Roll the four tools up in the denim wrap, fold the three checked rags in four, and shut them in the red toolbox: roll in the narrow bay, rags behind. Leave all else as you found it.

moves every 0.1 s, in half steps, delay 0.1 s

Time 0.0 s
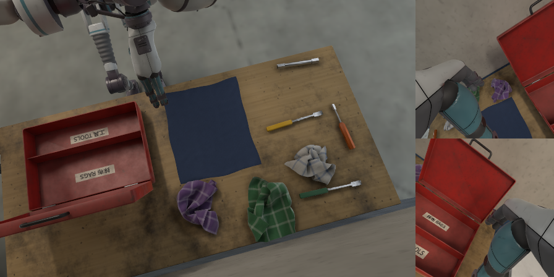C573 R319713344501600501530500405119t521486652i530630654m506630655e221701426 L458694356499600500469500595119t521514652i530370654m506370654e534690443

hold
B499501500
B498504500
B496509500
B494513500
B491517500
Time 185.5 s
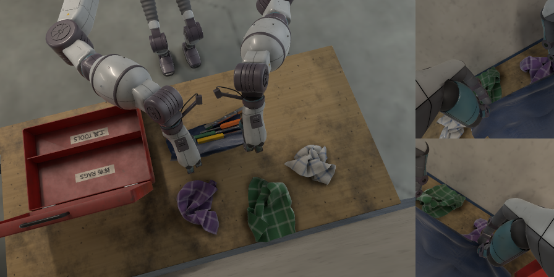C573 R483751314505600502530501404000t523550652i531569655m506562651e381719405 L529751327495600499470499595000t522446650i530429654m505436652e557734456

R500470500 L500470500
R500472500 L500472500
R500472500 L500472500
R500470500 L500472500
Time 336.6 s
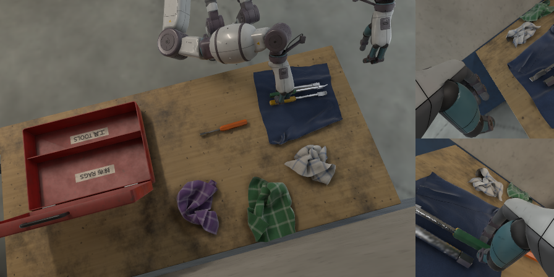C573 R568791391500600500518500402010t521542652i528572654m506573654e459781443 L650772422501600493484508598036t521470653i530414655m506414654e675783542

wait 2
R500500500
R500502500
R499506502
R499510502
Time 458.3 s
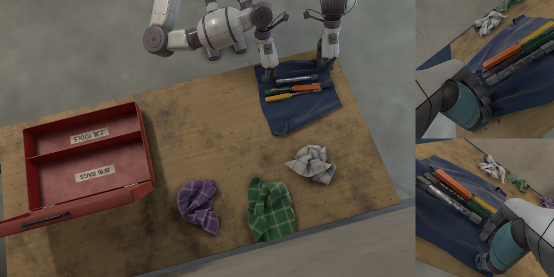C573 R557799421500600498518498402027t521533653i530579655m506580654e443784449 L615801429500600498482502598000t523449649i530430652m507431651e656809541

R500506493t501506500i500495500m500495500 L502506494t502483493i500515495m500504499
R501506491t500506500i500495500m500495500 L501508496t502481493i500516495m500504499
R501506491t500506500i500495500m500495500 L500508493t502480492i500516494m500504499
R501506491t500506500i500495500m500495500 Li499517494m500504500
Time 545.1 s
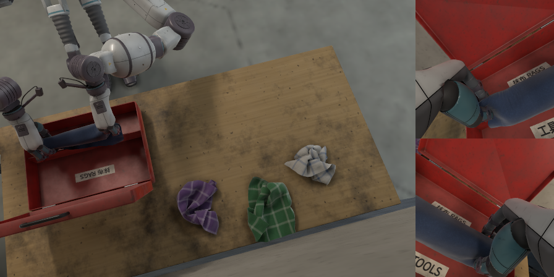C573 R346772334501600499524499403037t520523653i530581655m506581655e230754379 L405769349501600499467501595000t523455654i531435655m508437655e463770451

R490512532 L492512533
R492520529 L491522530
R493528524 L493530524e510514521
R494534520 L494532520e510514521
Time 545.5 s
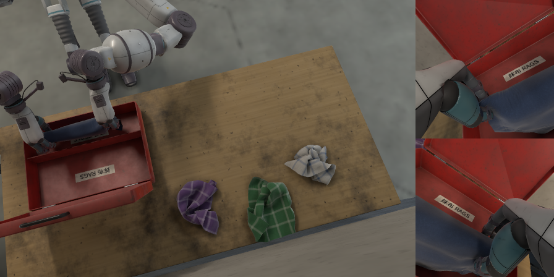C573 R344776341501600500524499403037t520523653i530581655m506581655e226756381 L403774356500600499467501595000t523455654i531435655m508437655e465773456

R495536518 L495536518e508516520
R494536515 L494538515
R495534514 L496532512
R495528511 L498528511499500502500
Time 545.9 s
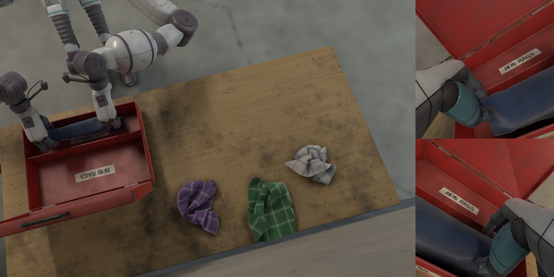C573 R343784344501600500524500403037t520523653i530581655m506581655e224760383 L402781359501600500467501594000t523455654i531435655m508437655e466776459

R497518508 L499520509
R498512503 L498512506
R499504502
hold
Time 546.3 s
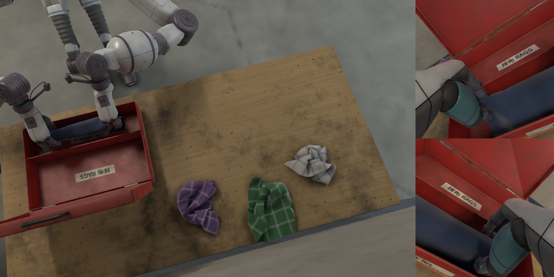C573 R342787345500600500524500403037t520523653i530581655m506581655e223762384 L402785361500600499467501594000t523455654i531435655m508437655e466778461

hold
L502498501
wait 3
R500498500 L500500500
R500500500 L500504500
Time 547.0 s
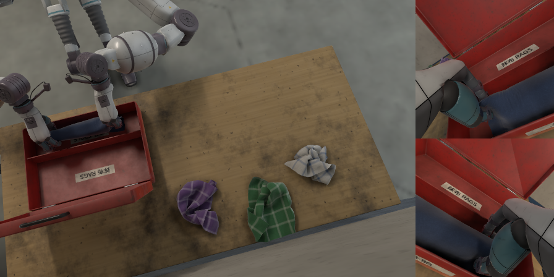C573 R342787345501600500524500403037t520523653i530581655m506581655e223762384 L402785361500600499467501594000t523455654i531435655m508437655e466778461

R499502502 L499506502
R499504502 L501508503
R499504502 L501508503
R500504500 L500510500
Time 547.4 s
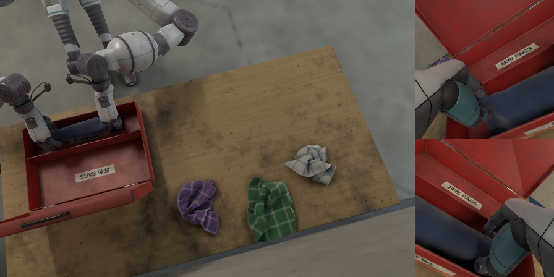C573 R342788346500600500524500403037t520523653i530581655m506581655e223762384 L402786361500600499467501594000t523455654i531435655m508437655e466779462

R500504500e497496501 L500510500
R500504500e497496501 L499510502
R499504502e497498501 L501510503
R501506503 L499510502
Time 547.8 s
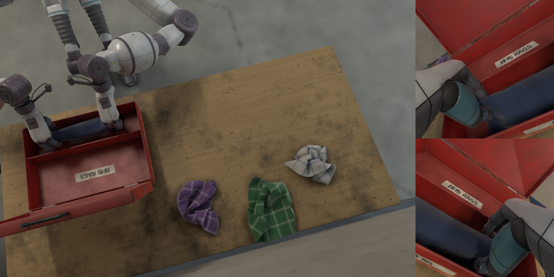C573 R342789345500600500524500403037t520523653i530581655m506581655e223762384 L402788361500600499467501594000t523455654i531435655m508437655e466780463

R501506503 L499510502
R499504502 L499510502
R499504502 L502510501
R499504502i499480493m500491497 L502508501
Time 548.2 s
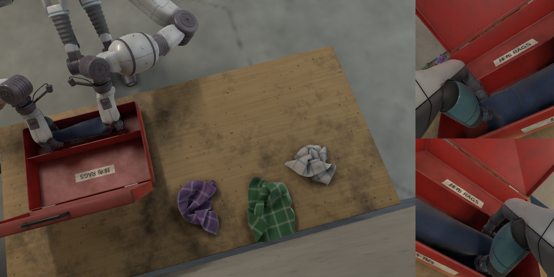C573 R342791346500600500524500403017t522537651i530576654m507574653e223763385 L401791361500600499467501594000t523455654i531435655m508437655e466781464

R499504502t501516495i499483494m500495499 L500508500
R500504500i499483494m500495500 L499508502
R500502500t502517495i500483494m500495500 L499506502
Rt502518494i500481493m500495499
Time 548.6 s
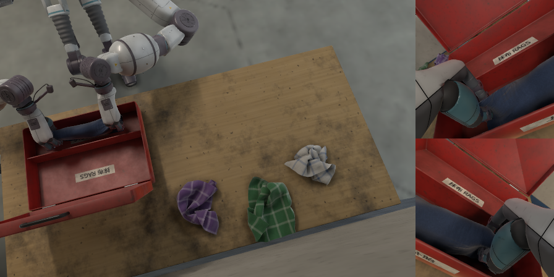C573 R342792346500600500523500403002t522546649i529570653m507566651e223763385 L402793361500600499467501594000t523455654i531435655m508437655e466782464

Rt502520493i500480493m500494498
Ri499479492m500494498
R500498500498498499500t502521493
Ri498478492m500494498
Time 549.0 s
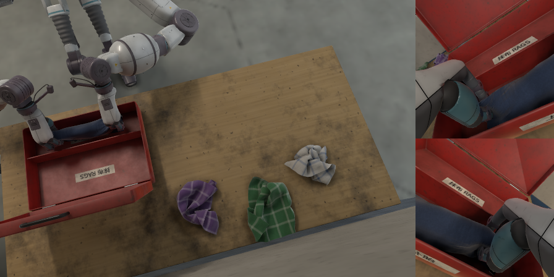C573 R342792346500600500523500403000t523546650i531569654m506563651e223764385 L402793361500600499467501594000t523455654i531435655m508437655e466783465

Rt502522492 L500500500
Ri498478492m500494498
R499500502t502520493i498481492m500497498 L500502500t502469487i498518492m499510494
Rt500507499i499494497m500507501 Lt500486494i498504497m498498498
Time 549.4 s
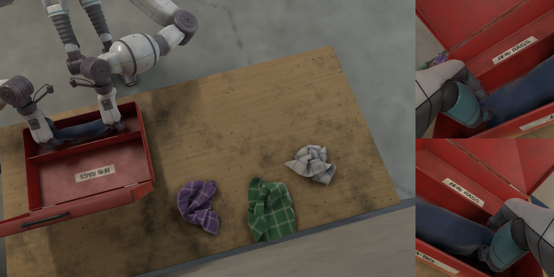C573 R342792346501600500524499403000t522545650i531570655m506562652e222764385 L402793361500600499467501594000t523455654i531435655m508437655e466783465

Rt499492502i499509500m500515502 L500502500t498505498i499484501m498489498
Rt499487502i500513500m500515501 Lt497512499i497486499m499481500
Rt499485503i500514500m500516502 Lt498515500i498483499m500480500
Rt500489501i500510499 Li499491500m500488501
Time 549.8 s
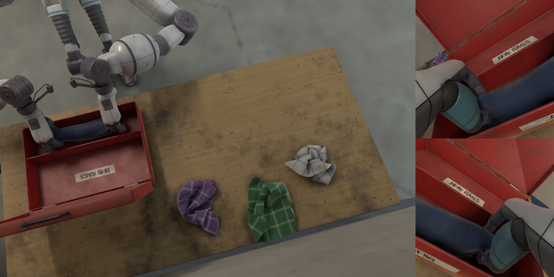C573 R342792346501600499524499403021t521536653i530580655m506575653e222764385 L402794361500600499467501594018t522461653i530423654m506424654e466783465

R501500498502500501500t500494501i500503500m500510501 Lt500503500i500496500m500496500
Rt500498500i500499500 Lt500502501
Rt501500500m500507500 Li500501500
Rt501501500i500498500m500508501 L500504500m500500501
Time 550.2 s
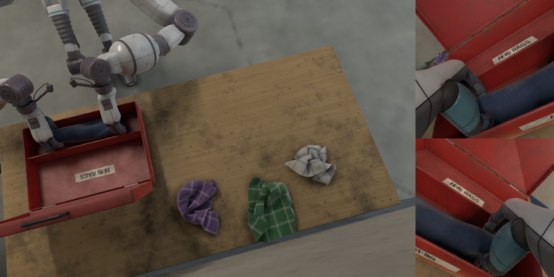C573 R342792346501600499524499403033t521530653i530585654m506581654e222764385 L402793361500600499467501594030t521467653i530417654m506417654e466783465

R501504496t501501500
Rt501501500m500508501
Rm500508501
Rt501501500m500509502 Lt500502500
hold
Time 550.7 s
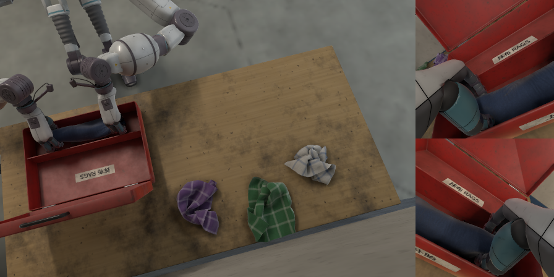C573 R342792347501600499524499403031t521531653i530584655m506582654e222764385 L402794361500600499467501594030t521467653i530417654m506417655e466783465

Rt500501500 Lm500500499
Rm501509501
Ri500499500
hold
hold
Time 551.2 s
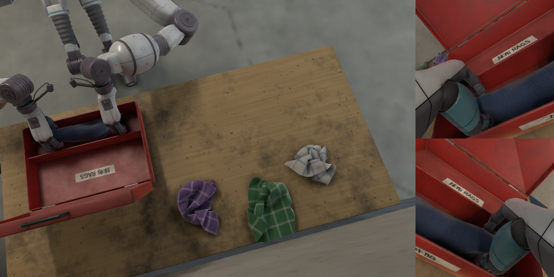C573 R342792347501600499523498403031t522532653i530584655m506583654e222764385 L402794361500600499467501594029t521467653i530417654m506418654e466783465

Lm500498500
Ri500498500m500509502 Lt500503500
Lm500498501
hold
Rt500501499m500509501
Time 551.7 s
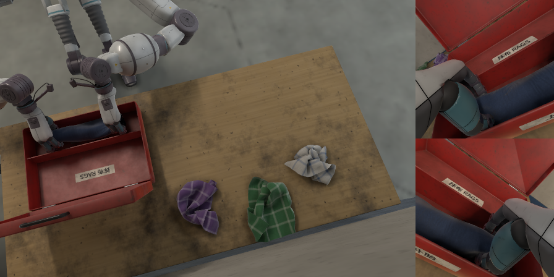C573 R342792347501600498523498403031t522532653i530584655m506584655e222764385 L402793361500600499467501594029t521466653i530417654m506417654e466783465

hold
R502498494 L501500498t500504500
R502492497 L501492498
R501486498m499509501 L501484498t500505501
